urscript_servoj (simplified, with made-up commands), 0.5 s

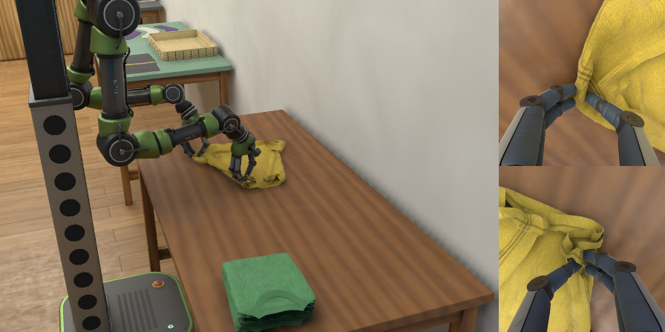R joints -9 -12 110 11 -60 162, 446 -146 26, -1 -1 -100, -91 -42 1, 1, tips 0 -8 146, 12 9 147, -12 11 147. L joints -16 -26 119 18 -58 151, 343 116 21, 0 0 -100, 77 -64 0, 14, tips 0 15 145, 12 -16 146, -12 -16 146. Torso joints 671. Base. Camera -47 -1770 876, 27 86 -43, 95 -31 -3
right: servoj([-0.1521, -0.2010, 1.9170, 0.2004, -1.0519, 2.8234])
right: rq_move(252)
right: set_thumb([0.000, -0.008, 0.146])
right: set_index([0.012, 0.009, 0.147])
right: set_middle([-0.012, 0.011, 0.147])
left: servoj([-0.2799, -0.4463, 2.0853, 0.3141, -1.0065, 2.6421])
left: rq_move(227)
left: set_thumb([0.000, 0.015, 0.145])
left: set_index([0.012, -0.016, 0.146])
left: set_middle([-0.012, -0.016, 0.146])
set_torso([0.671])
set_base([0.000, 0.000, 0.0000])

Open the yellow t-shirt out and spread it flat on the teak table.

right: servoj([-0.1528, -0.1969, 1.9149, 0.1999, -1.0531, 2.8242])
right: rq_move(254)
right: set_thumb([0.000, -0.004, 0.145])
right: set_index([0.012, 0.004, 0.146])
right: set_middle([-0.012, 0.002, 0.147])
left: servoj([-0.2923, -0.4311, 2.0749, 0.3052, -1.0079, 2.6574])
left: rq_move(253)
left: set_thumb([0.000, 0.008, 0.145])
left: set_index([0.012, -0.010, 0.146])
left: set_middle([-0.012, -0.009, 0.146])
set_base([0.000, 0.000, -0.0003])
